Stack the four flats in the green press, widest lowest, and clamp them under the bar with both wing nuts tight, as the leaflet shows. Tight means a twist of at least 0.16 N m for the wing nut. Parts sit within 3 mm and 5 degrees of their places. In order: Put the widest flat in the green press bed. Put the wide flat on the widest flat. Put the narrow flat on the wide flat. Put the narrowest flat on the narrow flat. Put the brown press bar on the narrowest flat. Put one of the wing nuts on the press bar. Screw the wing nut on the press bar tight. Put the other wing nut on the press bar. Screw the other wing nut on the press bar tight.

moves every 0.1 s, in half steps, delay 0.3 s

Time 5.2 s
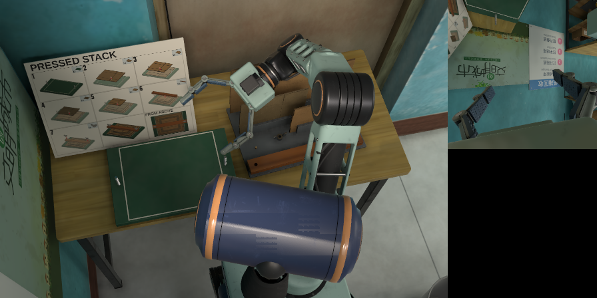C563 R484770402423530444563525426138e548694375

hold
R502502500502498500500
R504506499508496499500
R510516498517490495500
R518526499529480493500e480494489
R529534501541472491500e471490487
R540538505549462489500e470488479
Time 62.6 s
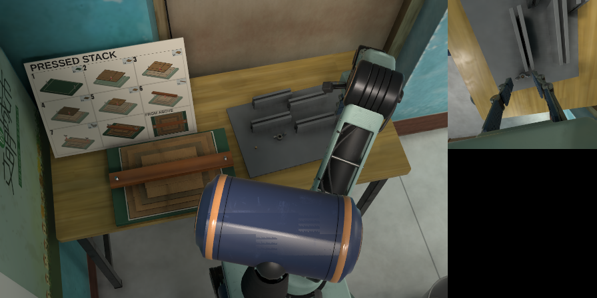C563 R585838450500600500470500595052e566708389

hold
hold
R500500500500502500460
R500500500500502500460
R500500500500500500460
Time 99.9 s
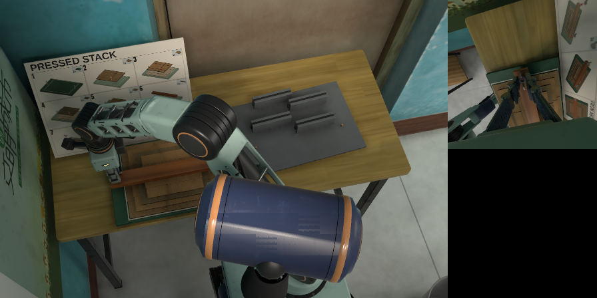C563 R424828399500600500476500597017e489708368

hold
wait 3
R500504500500506500500
R500504500500538500500
R500504500500570500500
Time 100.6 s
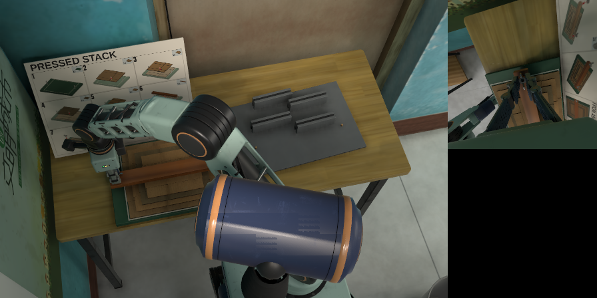C563 R424829399500600500476500597017e489708368

R500504502500586500500
R500504502500584500500
R500504500500554500500
hold
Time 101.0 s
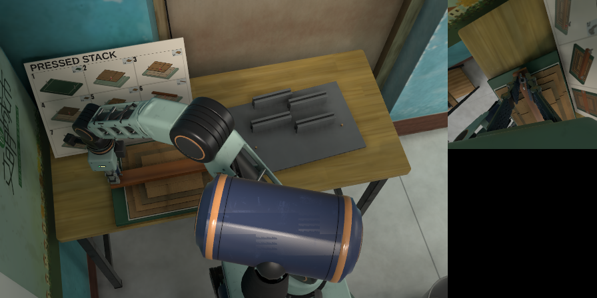C563 R424829399500600500502500600017e488708366

R500504500500504500500
hold
hold
R500504500500500500510
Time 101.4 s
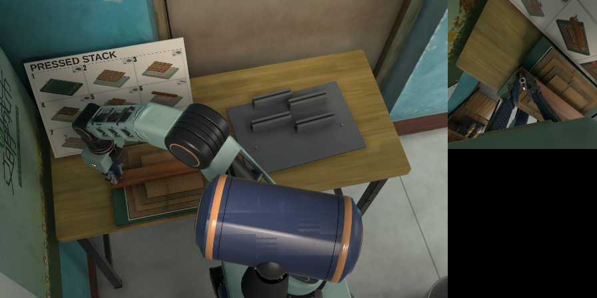C563 R424829399500600500541500591017e486708364

R500504500500500500509
hold
hold
R496498503
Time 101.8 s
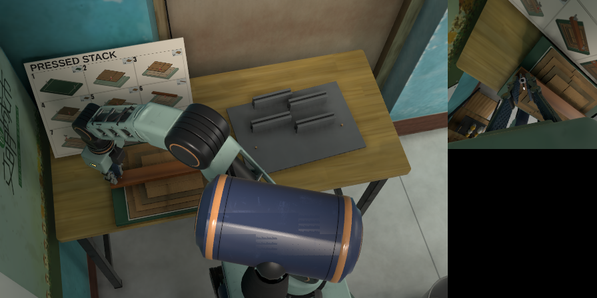C563 R424829399500600500541500591017e486708363

R468492516
R444488526
R455492518
hold
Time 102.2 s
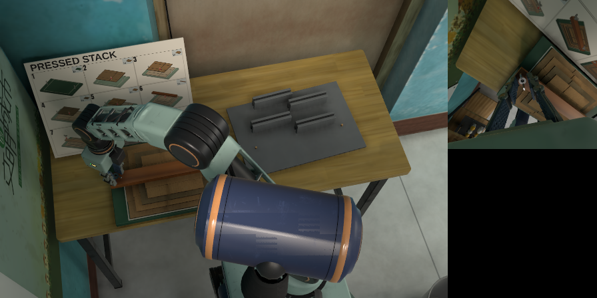C563 R423829399500600500541500591026e486708364

hold
hold
hold
R500500500500500500474
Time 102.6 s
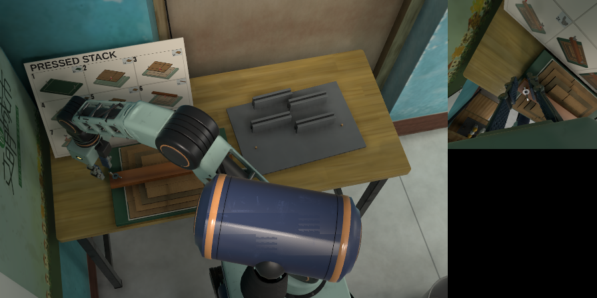C563 R415828402500600500541500591026e481713366

hold
hold
hold
hold
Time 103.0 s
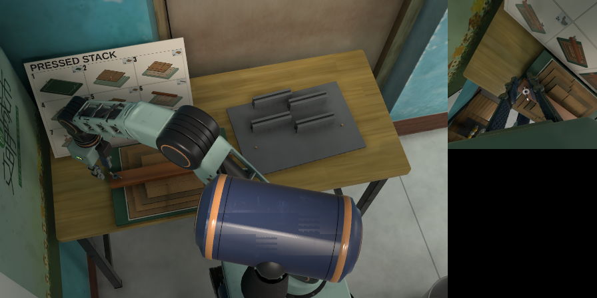C563 R415828402500600500541500591026e482713366

hold
R516500511
R546500528
R567500523
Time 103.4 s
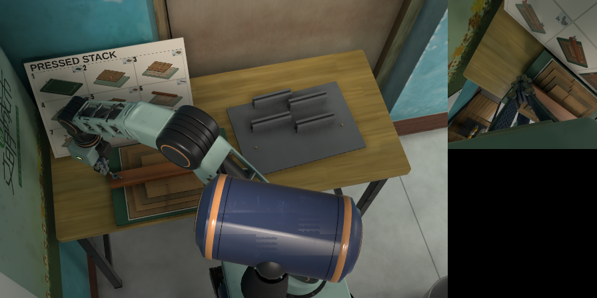C563 R415828402500600500541500591000e482713366

R580500492
R561500455
R529500434
R487502429
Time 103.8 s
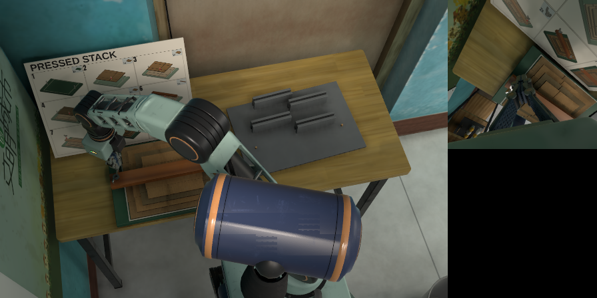C563 R425828406499600500541500591000e486710367

R451502442e470510469
R433500475
R428500515
R446500550
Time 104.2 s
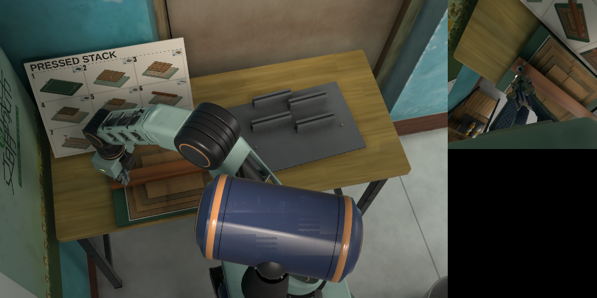C563 R429828393500600500541500591000e491703361

R480502571
R521502571
R556500553
R572500514
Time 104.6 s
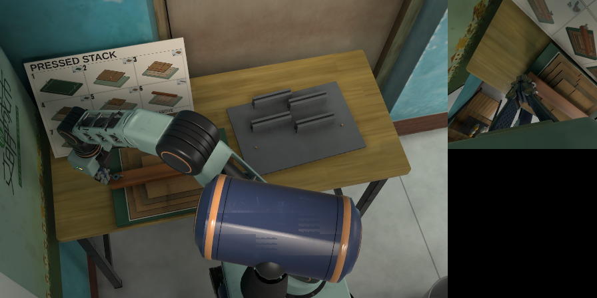C563 R416828398501600500541500591000e482711362

R571498475
R545500445
R509500427
R472500432
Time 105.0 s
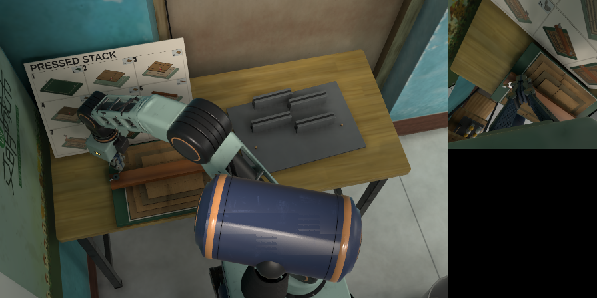C563 R426828406500600500541500591000e487709366

R439500454
R426502495
R433502534
R464500559
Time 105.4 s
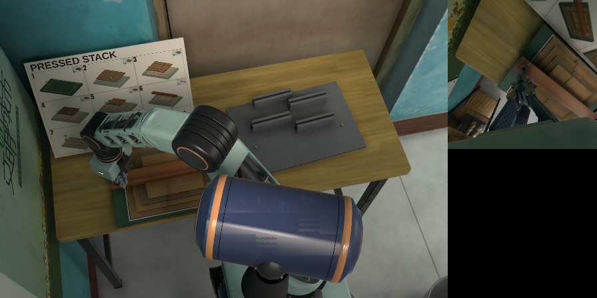C563 R429828393500600500541500591000e490704360

R506500568
R524500555
R517500527
hold
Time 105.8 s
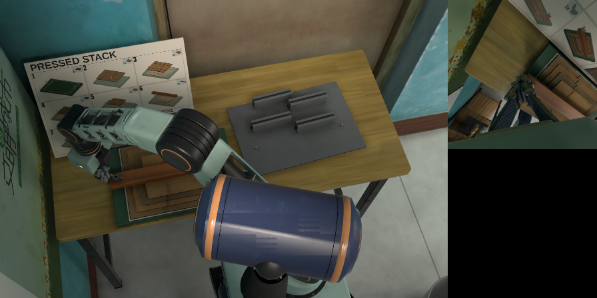C563 R417828399501600500541500591000e482712363

hold
hold
R532502509
R561502509
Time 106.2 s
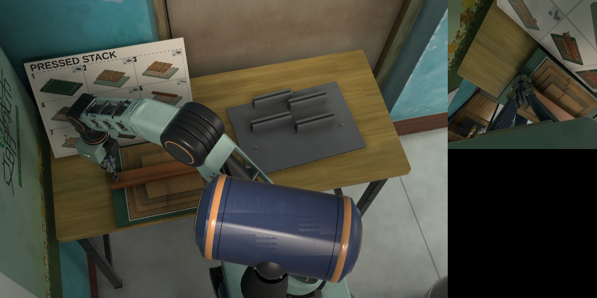C563 R420828404500600500541500591000e484712366

R568500484
R548498449
R508500430
R473500430
